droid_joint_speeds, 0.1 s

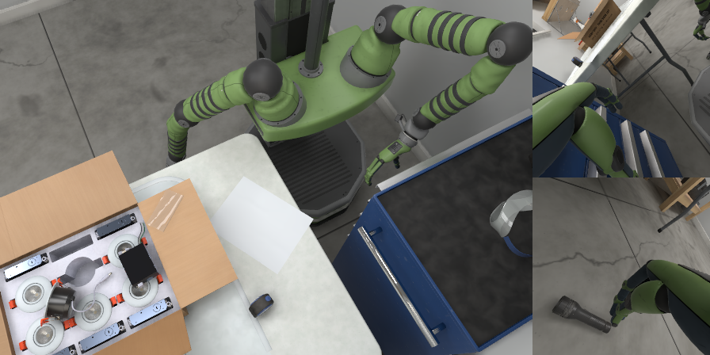R joints 124 113 16 39 -77 -23 -2, -184 -618 169, -27 2 -96, 55 -82 -17, 0, tips 15 33 146, 23 44 144, 7 44 144. L joints -6 52 -13 143 -54 -44 -44, 387 82 688, 25 -12 -96, -5 99 -13, 118, tips 15 27 141, 23 -110 144, 6 -110 144. Torso joints 411. Camera 768 -586 2061, -37 19 -91, 46 89 0

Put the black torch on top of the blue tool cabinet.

[0.00, 0.00, 0.00, 0.00, 0.00, 0.00, 0.00, 1.00, -0.002, -0.028, 0.006, 0.003, 0.031, 0.005, 0.000, 0.022, -0.001, 0.00, 0.00, 0.00, 0.00, 0.00, 0.00, 0.00, 0.00, 0.000, 0.000, 0.000, 0.000, 0.000, 0.000, 0.000, 0.000, 0.000, 0.000]
